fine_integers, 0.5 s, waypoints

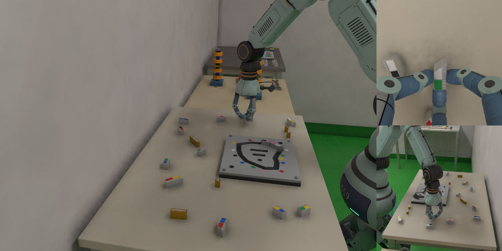R 287 -371 37, -1 0 -100, 67 74 0, 14, tips 0 -14 147, 13 9 146, -13 8 145. Base. Camera 574 731 484, -5 -91 -40, -100 5 0
28736,-37116,3724,-11320,-29205,-17,1397,0,-1421,14654,1340,853,14592,-1278,756,14536,0,0,0

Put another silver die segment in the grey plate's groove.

27356,-27796,7117,-5490,-30650,75,0,0,-473,14204,189,-51,13891,-326,255,14035,-22,-1,0
